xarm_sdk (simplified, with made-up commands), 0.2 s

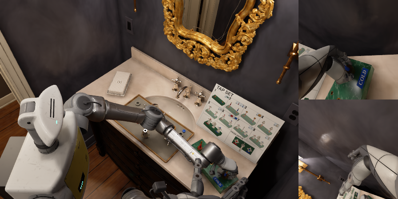R 582 -147 688, 50 86 -13, 86 -51 -3, 104, tips 9 -10 133, 25 112 135, 7 113 135, -11 113 131. L 791 127 73, 0 1 -100, -100 10 0, 27, tips 15 -29 134, 26 -71 136, 7 -74 135, -11 -44 66. Base. Camera 402 -435 1288, -1 67 -74, 100 0 -1
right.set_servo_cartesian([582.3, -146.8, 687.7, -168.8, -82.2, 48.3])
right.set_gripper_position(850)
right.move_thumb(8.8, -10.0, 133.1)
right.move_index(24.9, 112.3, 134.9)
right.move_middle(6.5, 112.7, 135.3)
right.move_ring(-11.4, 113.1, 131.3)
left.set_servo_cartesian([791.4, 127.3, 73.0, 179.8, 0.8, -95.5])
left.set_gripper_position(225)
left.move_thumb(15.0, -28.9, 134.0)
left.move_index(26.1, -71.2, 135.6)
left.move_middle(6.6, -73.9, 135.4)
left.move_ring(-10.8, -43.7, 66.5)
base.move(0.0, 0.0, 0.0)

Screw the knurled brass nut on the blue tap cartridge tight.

right.set_servo_cartesian([582.7, -146.5, 687.7, -168.3, -82.2, 47.8])
left.set_servo_cartesian([791.9, 130.5, 73.1, 179.6, 0.1, -120.6])
left.set_gripper_position(102)
left.move_thumb(15.7, -38.8, 131.3)
left.move_index(25.1, -64.3, 133.6)
left.move_middle(6.5, -67.9, 133.4)
left.move_ring(-10.8, -44.2, 63.5)
